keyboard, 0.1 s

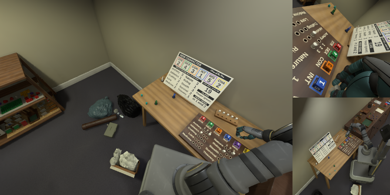R 543 640 209, 0 100 2, -52 -2 85, 6, tips 12 31 104, 21 49 105, 5 50 105. Base. Camera 1483, 0 80 61, 100 0 0

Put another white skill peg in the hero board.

> a15 f1 s22 q2 x6
